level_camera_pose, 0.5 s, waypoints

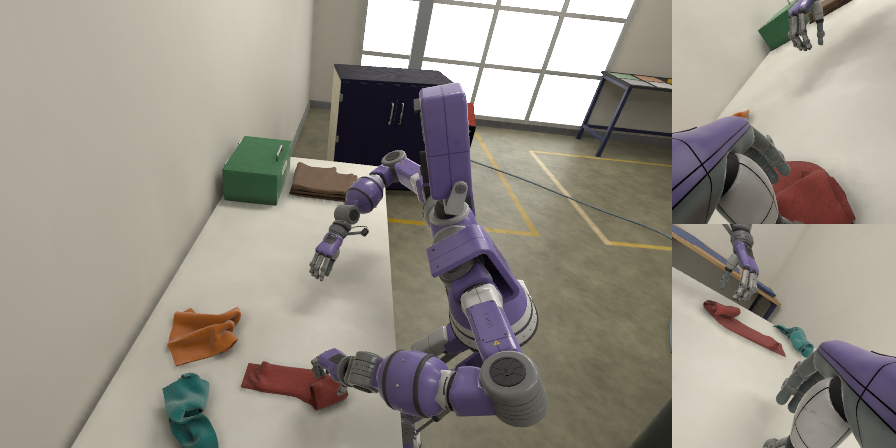R 41 908 1087, -16 94 -30, -44 -34 -83, 36, tips 15 21 124, 21 72 125, 4 72 125, -13 72 122. L 73 912 679, -6 99 8, 55 10 -83, 48, tips 15 -15 125, 21 -79 125, 4 -79 125, -12 -79 121. Base. Camera 991, 5 54 84, 100 -9 0
R510727522484594470456466417036t500500500i500500500m500500500r500500500 L518728420494599508555510417048t500500500i500500500m500500500r500500500 B500500500

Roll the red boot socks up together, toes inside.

Ri499500500 L518735419495600508555510417043t500499500i500502500m500501500r500501500
